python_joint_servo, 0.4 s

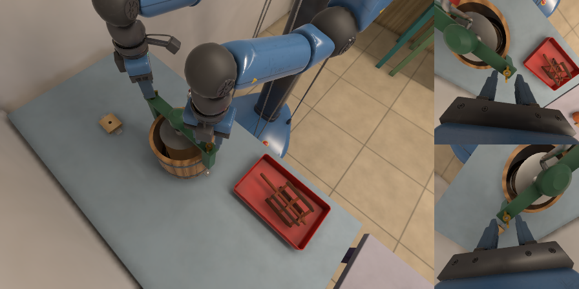R joints -11 28 80 0 -108 42, 585 -116 279, 0 0 -100, 52 86 0, 38. L joints -12 28 81 0 -108 40, 584 113 284, 0 0 -100, -47 88 0, 38. Torso joints 822. Base. Camera 748 263 739, -33 -25 -91, -68 73 5
right.servo_j([-0.194, 0.481, 1.397, 0.000, -1.878, 0.740])
right.gripper.move(0.038)
left.servo_j([-0.202, 0.486, 1.405, -0.002, -1.893, 0.694])
left.gripper.move(0.038)
torso.move(0.822)
base.move(0.000, 0.000, 0.000)

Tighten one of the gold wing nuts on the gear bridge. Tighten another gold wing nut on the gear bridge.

right.servo_j([-0.196, 0.474, 1.355, -0.004, -1.830, 0.754])
left.servo_j([-0.201, 0.470, 1.375, -0.004, -1.839, 0.787])
